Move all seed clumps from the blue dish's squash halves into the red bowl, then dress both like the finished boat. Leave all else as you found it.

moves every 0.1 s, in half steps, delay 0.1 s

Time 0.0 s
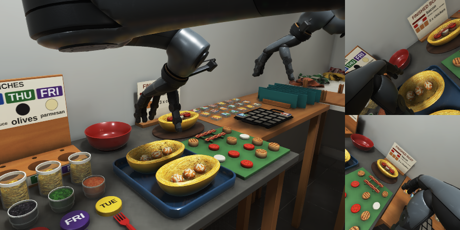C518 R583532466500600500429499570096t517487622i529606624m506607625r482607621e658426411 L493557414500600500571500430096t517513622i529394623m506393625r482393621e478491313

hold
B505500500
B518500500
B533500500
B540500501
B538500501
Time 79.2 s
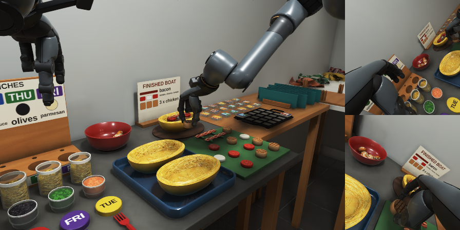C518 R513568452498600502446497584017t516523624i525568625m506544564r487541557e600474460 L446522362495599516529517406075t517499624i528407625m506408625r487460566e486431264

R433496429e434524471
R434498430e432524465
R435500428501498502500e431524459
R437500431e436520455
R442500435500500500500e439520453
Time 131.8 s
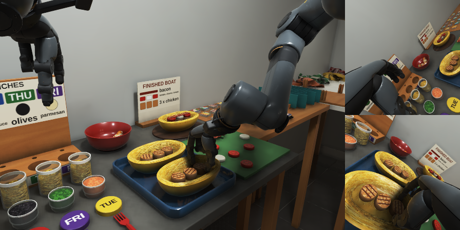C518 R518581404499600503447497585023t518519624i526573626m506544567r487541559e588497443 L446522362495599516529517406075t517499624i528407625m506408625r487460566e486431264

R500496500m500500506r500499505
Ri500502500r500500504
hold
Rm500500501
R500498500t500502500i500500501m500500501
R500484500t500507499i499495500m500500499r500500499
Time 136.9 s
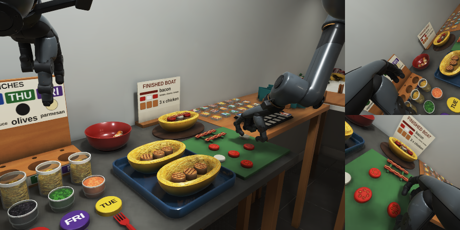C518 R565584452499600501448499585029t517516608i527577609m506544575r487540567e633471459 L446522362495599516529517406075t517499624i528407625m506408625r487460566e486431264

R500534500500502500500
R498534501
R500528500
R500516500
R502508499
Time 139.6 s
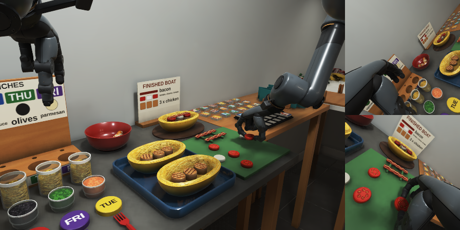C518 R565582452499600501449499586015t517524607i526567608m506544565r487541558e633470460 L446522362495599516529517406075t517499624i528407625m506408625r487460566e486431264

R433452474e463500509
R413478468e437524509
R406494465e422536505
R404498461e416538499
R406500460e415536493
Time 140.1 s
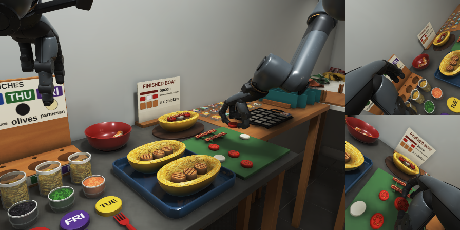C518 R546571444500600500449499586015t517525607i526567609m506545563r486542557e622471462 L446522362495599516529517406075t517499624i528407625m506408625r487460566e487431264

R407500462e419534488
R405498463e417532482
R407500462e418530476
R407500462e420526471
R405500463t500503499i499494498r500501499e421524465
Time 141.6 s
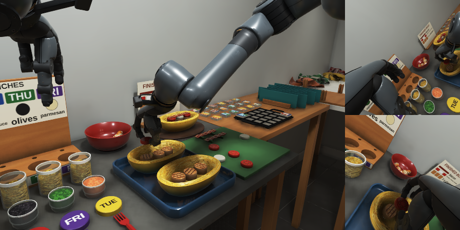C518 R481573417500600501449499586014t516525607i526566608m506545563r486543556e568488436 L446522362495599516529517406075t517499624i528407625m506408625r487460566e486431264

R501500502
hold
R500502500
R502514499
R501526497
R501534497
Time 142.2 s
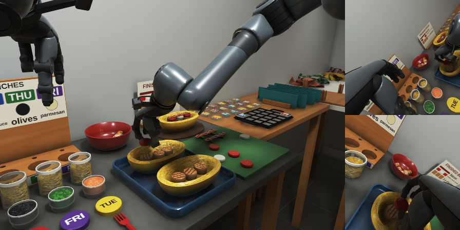C518 R481574417499600501449499586014t516525607i526566608m506545563r486543556e568488435 L446522362495599516529517406075t517499624i528407625m506408625r487460566e486431264

R501534497500500500500
R500526500
R500518500i500497499
Rt500501500i500499500
Rt500499500i500501500
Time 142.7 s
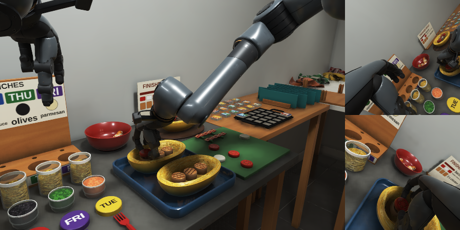C518 R481582416500600501449499586014t516525607i526566608m506545563r486543556e567492431 L446522362495599516529517406075t517499624i528407625m506408625r487460566e486431264

Rt500498500
Rt500497500i500501499
Rt500497500i500502499
Rt500494500i500506500m500500502r500499502
Rt501494500i501507501m500500506r500498505
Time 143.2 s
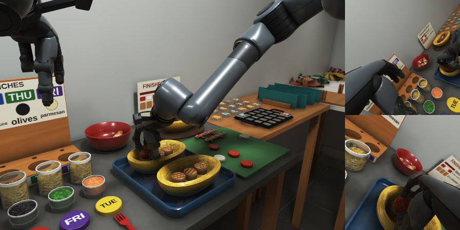C518 R481582417499600501449499586018t516522608i526569608m506545563r486543556e567493431 L446522362495599516529517406075t517499624i528407625m506408625r487460566e486431264

Rt501497500r500497506
Ri500502500m500500506r500498507
Rm500500505r500499505
Rm500499505r500500504
hold
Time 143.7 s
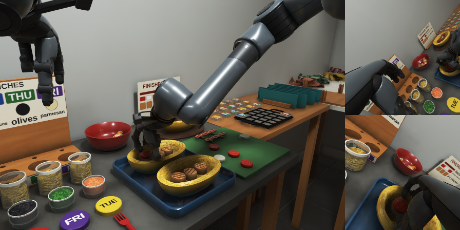C518 R481582417499600501449499586026t517517608i527575609m506545571r487540565e567493431 L446522362495599516529517406075t517499624i528407625m506408625r487460566e486431264

hold
R500488500m500500501
R503474501t500498500i500502500e499482517
R519458504
R539448509
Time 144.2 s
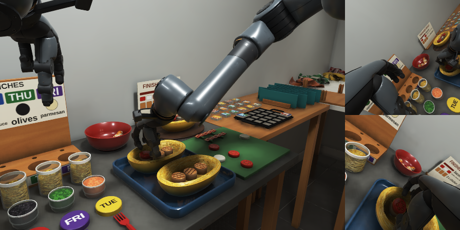C518 R481580417499600501449499586026t517517608i527575609m506544574r487540567e567491432 L446522362495599516529517406075t517499624i528407625m506408625r487460566e486431264

R565460516
R585478522e558482558
R595492522e562484553
R597498521e568486547
R597502521e571488540
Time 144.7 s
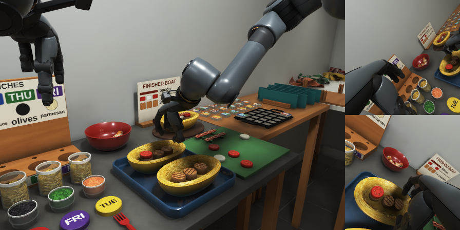C518 R499571421499600501448498586029t517515608i527577609m506544575r487540567e580485448 L446522362495599516529517406075t517499624i528407625m506408625r487460566e486431264

R595502522e570486536
R595502522e570484531
R594506521e571484526
R586518519e562490515
R575532516e549498507
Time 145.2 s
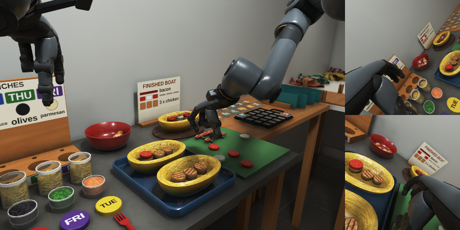C518 R526571428499600501448498586029t517515608i527577609m506544575r487540567e600481457 L446522362495599516529517406075t517499624i528407625m506408625r487460566e487431264

R544544510
R519548504
R503538501
R500526500
R498512501
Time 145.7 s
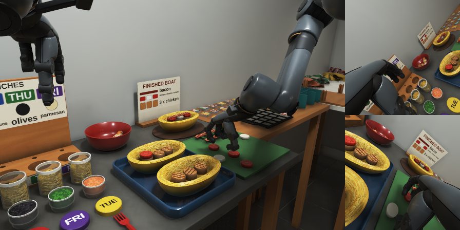C518 R537582430499600501448499586029t517515608i527577609m506544575r487540567e607484457 L446522362495599516529517406075t517499624i528407625m506408625r487460566e486431264

hold
hold
hold
R500514500
R500528500
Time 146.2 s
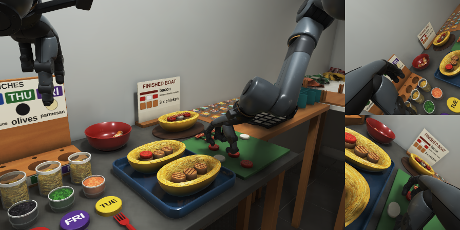C518 R536584430499600501448499586029t517515608i527577609m506544575r487540567e607485456 L446522362495599516529517406075t517499624i528407625m506408625r487460566e487431264

R500534500499500498500e489514490
R500534500e486514490
R500528500e492514491
R502520499e496510493
hold
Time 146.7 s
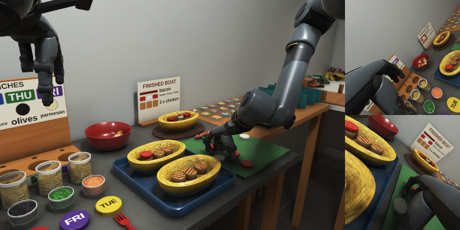C518 R536591430500600501448500586029t517515608i527577609m506544575r487540567e605489454 L446522362495599516529517406075t517499624i528407625m506408625r487460566e486431264

hold
hold
Rt500505500i499495500
hold
hold
Rt500503500i499495500
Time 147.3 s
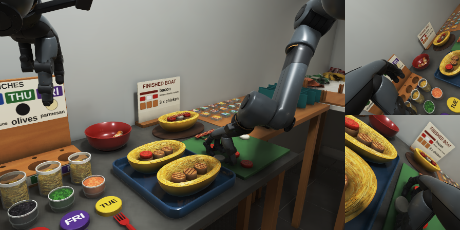C518 R536593430500600501448500586023t517519608i526573609m506544575r487540567e604490453 L446522362495599516529517406075t517499624i528407625m506408625r487460566e486431264

hold
Rt500502500i499495500
Rt501500499i500499499
Rt501502499i500498499m500500497r500500497
Rt501503499i500498499
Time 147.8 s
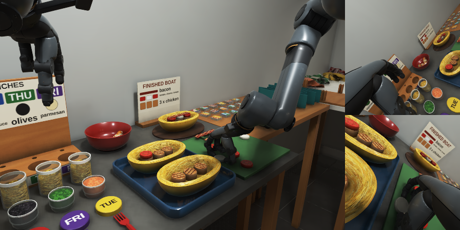C518 R536593430500600501448500586020t517520608i526569609m506544575r487540567e604490453 L446522362495599516529517406075t517499624i528407625m506408625r487460566e486431264

Rt500505499i500496499m500500497r500500497
Ri500495499m500500497r500500497
Rm500500497r500500497
Rm500500497r500500497
R500494500t501504499m500500497r500500497
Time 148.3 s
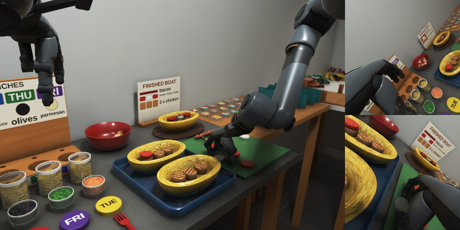C518 R536593430500600501448500586017t517522607i526568609m506544570r487540562e604490453 L446522362495599516529517406075t517499624i528407625m506408625r487460566e486431264

R500480500
R500456500i500495498m500500497r500501498
R500432500
R487420499e502458522
R462422496m500501498r500501499e482462516
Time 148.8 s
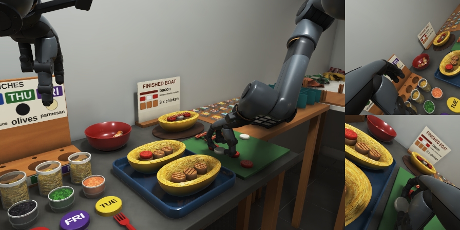C518 R536586430500600500449500586017t517523607i526568609m506544566r487541558e607485456 L446522362495599516529517406075t517499624i528407625m506408625r487460566e486431264

R436442493e460482504
R414470488e439502489
R400488485e427512478
R396496486e424514470
R400500488e426514466
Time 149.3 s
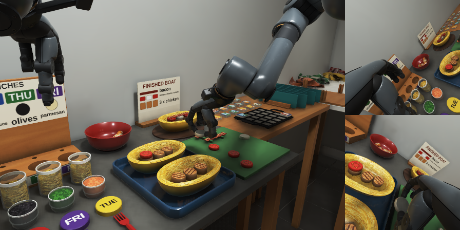C518 R518571428500600500449500586017t517523608i526568609m506545564r487542557e595482456 L446522362495599516529517406075t517499624i528407625m506408625r487460566e487431264

R406500486501500502500e431512463
R416502487e439510463
R430504490
R449506495
R469508496
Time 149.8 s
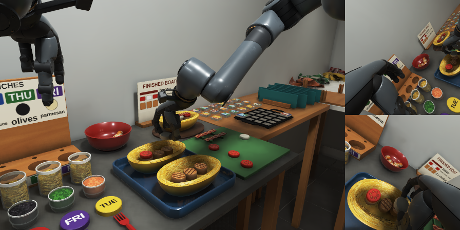C518 R493572424500600501449500586017t517523608i526568609m506545563r487542557e577485446 L446522362495599516529517406075t517499624i528407625m506408625r487460566e487431264

R485508498
hold
hold
hold
hold
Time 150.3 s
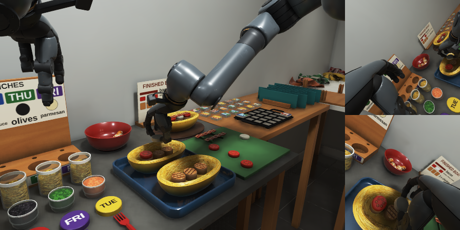C518 R489573423500600501449499586017t517523608i526568609m506545563r487542557e574486443 L446522362495599516529517406075t517499624i528407625m506408625r487460566e487431264

R502514499
R503528498
R503536501
R503536501
R502528499
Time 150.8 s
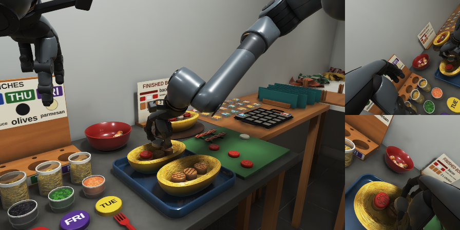C518 R489577423500600501449499586017t517523608i526568609m506545563r487542557e574489441 L446522362495599516529517406075t517499624i528407625m506408625r487460566e487431264

R500518500t500502499i500496499r500501499e495504492
Rt500501500i500499500r500501500
Rt500499500i500501500r500499500
R500500500t500498500i500501500r500499501
Rt500498500i500501500
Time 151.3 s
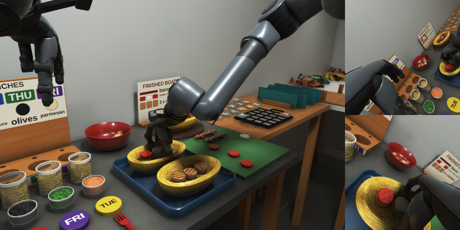C518 R489583423500600501449499586019t517522608i526570609m506545563r487542557e573491439 L446522362495599516529517406075t517499624i528407625m506408625r487460566e486431264

Rt500497500i500502500
Rt500495501i500505500m500500502r500500501
Rt501496500m500499505r500499505
Rm500498507r500498506
Rm500499507r500499506
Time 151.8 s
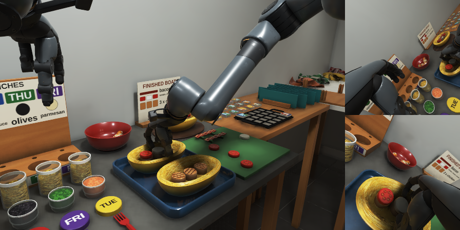C518 R489583423500600501449499586026t517517608i527575609m506544567r487541561e573491438 L446522362495599516529517406075t517499624i528407625m506408625r487460566e486431264

Rm500500506r500500504
Rr500500503
hold
Rm500500501
hold
R500498500
R500484500
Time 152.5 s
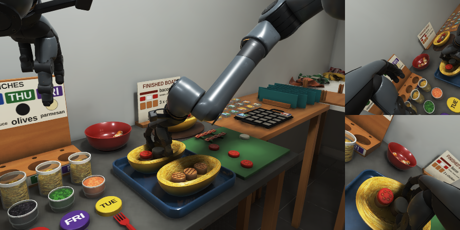C518 R489583423500600501449499586026t518517608i527575609m506544575r487540566e573491438 L446522362495599516529517406075t517499624i528407625m506408625r487460566e486431264

R504468500t500499500i500502500
R526454500
R552448500e537470547
R579462497500498500500e551474550
R599482496500496500500e565482546
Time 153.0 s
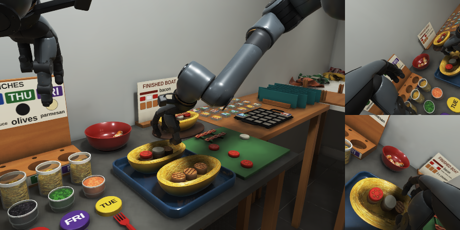C518 R497572423499600501448499586028t517516608i527577609m506544575r487540566e578486445 L446522362495599516529517406075t517499624i528407625m506408625r487460566e486431264

R609496497500496500500e572488539
R609500497500496500500e574488534
R608502495499496498500e573486529
R608502495499496498500e573486525
R608500498500496500500e574484519
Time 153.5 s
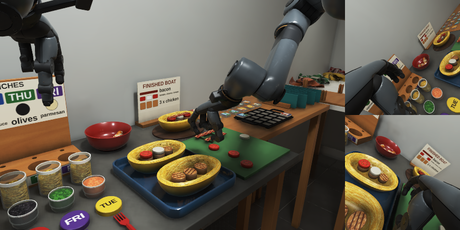C518 R523571423499600501445499584028t517516608i527577609m506544575r487540566e597482456 L446522362495599516529517406075t517499624i528407625m506408625r487460566e486431264

R607504496499496498500e573484515
R602514497499496498500e566488507
R590526497e556496502
R561542499500498500500e532510494
R528552499
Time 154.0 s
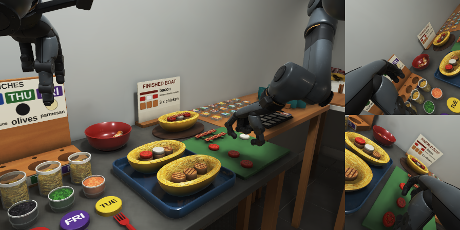C518 R553575422499600501442499582028t517516608i527577609m506543575r487540566e616479460 L446522362495599516529517406075t517499624i528407625m506408625r487460566e486431264

R509544499
R500530500
R498514501
hold
R503500501
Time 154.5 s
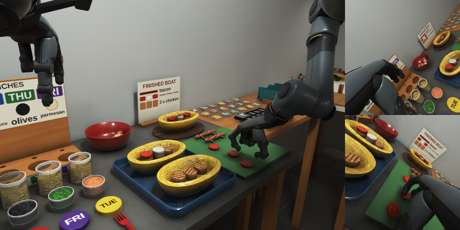C518 R555584422499600501442499581028t517516608i527577609m506544575r487540566e617483457 L446522362495599516529517406075t517499624i528407625m506408625r487460566e487431264

hold
R500500500
hold
R498508501
R498522501502500499500
R499532498
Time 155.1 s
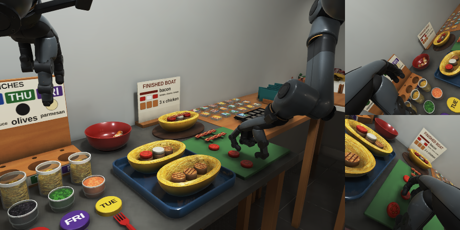C518 R555584422499600501442499581028t517516608i527577609m506544575r487540566e617484457 L446522362495599516529517406075t517499624i528407625m506408625r487460566e487431264

R499536498e485518491
R500532500
R500524500
R500514500
hold
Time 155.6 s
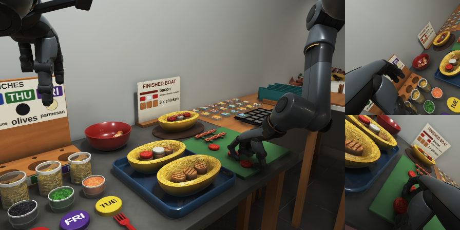C518 R555593422500600502442499581028t517516608i527577609m506544575r487540566e614489455 L446522362495599516529517406075t517499624i528407625m506408625r487460566e486431264

hold
Rt500503500i500497500
Rt500505500i500495500
hold
Rt500504500i500495500
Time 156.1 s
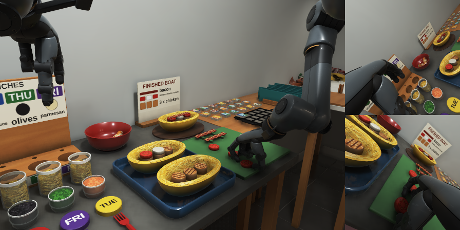C518 R555593422499600501442499581023t517519608i526574609m506544575r487540566e614489455 L446522362495599516529517406075t517499624i528407625m506408625r487460566e486431264

Ri500495500
Rt500502500i500495500
Rt500498500i500499500
Rt500501499i500498499m500500498r500500498
Rt500503499i500497498m500500497r500500497
Rm500500497
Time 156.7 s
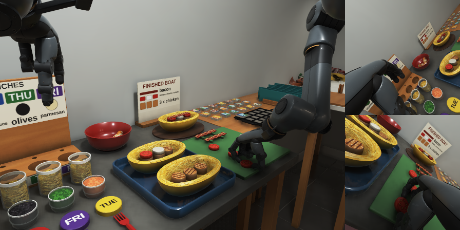C518 R555593422500600501442499581020t517520607i526569609m506544573r487540565e614489455 L446522362495599516529517406075t517499624i528407625m506408625r487460566e486431264

Rt500504499i499496499m500500497r500500497
Rm500500497r500500497
Rt501504499i500496499m500500497r500500497
R500498500i500495499m500500497r500500497
R500486500
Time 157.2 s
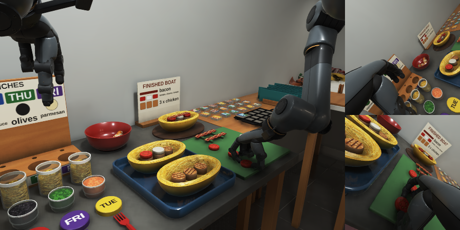C518 R555593422500600501442499581017t517523607i526569608m506544569r487540561e614489455 L446522362495599516529517406075t517499624i528407625m506408625r487460566e486431264

R500470500m500500497r500501497
R500444500e509466518
R497424502e510456522
R476420503m500501498r500501499e501458521
R452428507500502500500e484468515
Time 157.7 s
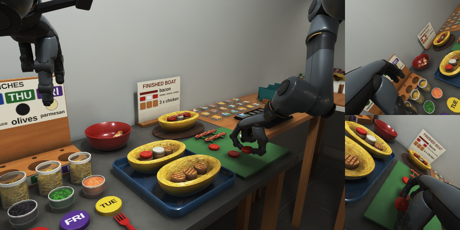C518 R554580422499600501442499581015t518524607i526568609m506544565r487541557e616482458 L446522362495599516529517406075t517499624i528407625m506408625r487460566e486431264

R425454510e461486506
R404480514500504500500e441502497
R397494513500506500500e432512491
R398500515500506500500e432512486
R398500515500506500500t500503500i500495499r500501500e432512482
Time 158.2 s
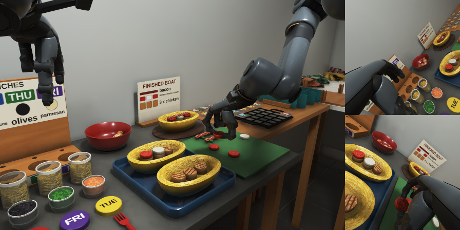C518 R531571425500600501445499584015t518525607i526567608m506545564r487542557e605480459 L446522362495599516529517406075t517499624i528407625m506408625r487460566e487431264

R400500514500504500500e434510478
R404500514500504500500e437510476
R412500514e441508474
R422502512501502502500e449508476
R440504510e460508478
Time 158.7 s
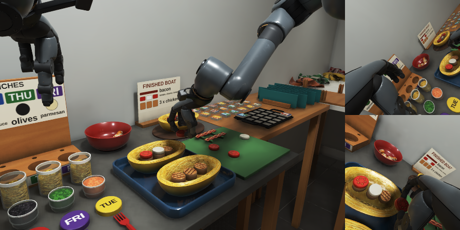C518 R504571429500600501448500586015t517524608i526567609m506545564r486543557e587482453 L446522362495599516529517406075t517499624i528407625m506408625r487460566e486431264

R461506506
R476506503
R492506503
hold
hold
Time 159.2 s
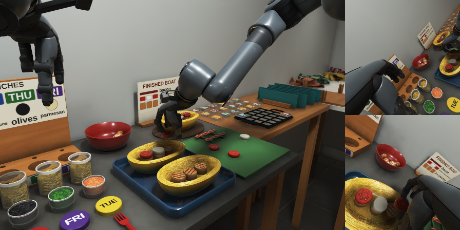C518 R496573430500600501449499586015t517524608i526566609m506545564r486543557e580484448 L446522362495599516529517406075t517499624i528407625m506408625r487460566e487431264

R500500500
R500502500
R500514500
R500526500
R500534500
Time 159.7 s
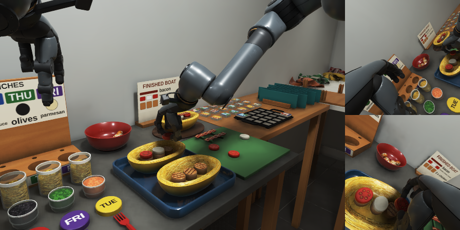C518 R496575430500600501449499586015t517524608i526566609m506545564r486543557e580485448 L446522362495599516529517406075t517499624i528407625m506408625r487460566e487431264

R499534498
R500526500
R500516500i500497499
R502510499t500501500i500499500
Rt500499500i500501500e497496499
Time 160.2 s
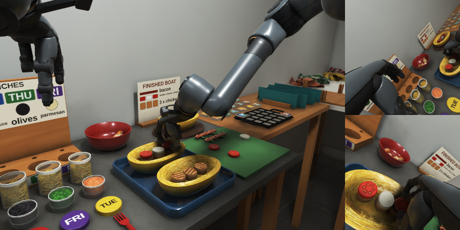C518 R496582430500600501449499586015t517524608i526567609m506545564r486543557e579489445 L446522362495599516529517406075t517499624i528407625m506408625r487460566e487431264

Rt500498500i500501500
Rt500497500i500502500
Rt500497500i500502500
Rt500495500i500506500m500500502r500499501
Ri500506500m500499505r500499505
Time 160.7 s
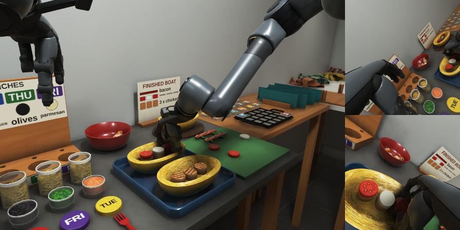C518 R496583430500600501449499586020t517521608i526570609m506545564r486543557e579489444 L446522362495599516529517406075t517499624i528407625m506408625r487460566e486431264

Rm500500506r500497506
Rm500500506r500498507
Rm500500506r500499505
hold
Rm500500503r500500502
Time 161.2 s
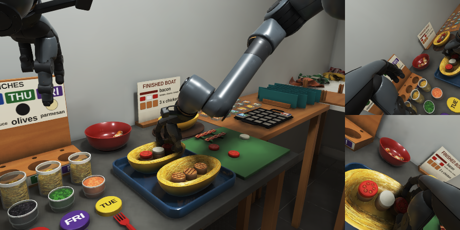C518 R496583430500600501449499586026t517517608i527575609m506544573r487540565e579489444 L446522362495599516529517406075t517499624i528407625m506408625r487460566e486431264

hold
hold
R500484500
R504468502t500498500i500502500
R525454505500502500500
R552450507e541466542
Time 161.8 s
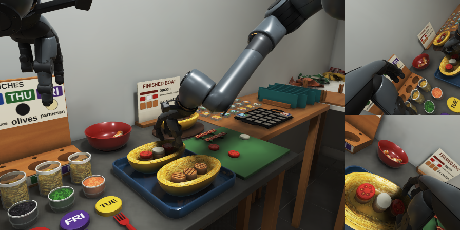C518 R497578430500600501449499586027t517516608i527576609m506544575r487540567e580487446 L446522362495599516529517406075t517499624i528407625m506408625r487460566e486431264

R579462512e557468544
R598484513e572478539
R607496512499502498500e578482533
R606500513e578482526
R604502514500502500500e579482520
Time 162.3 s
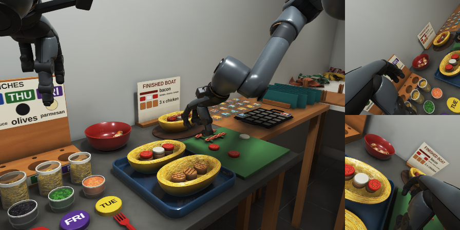C518 R521571434499600501450499587029t517516608i527577609m506544575r487540567e596480457 L446522362495599516529517406075t517499624i528407625m506408625r487460566e486431264

R604504514500502500500e579480516
R601514514e572484509
R587528511499502498500e560492502
R556542507e532510494
R527552504e506522491
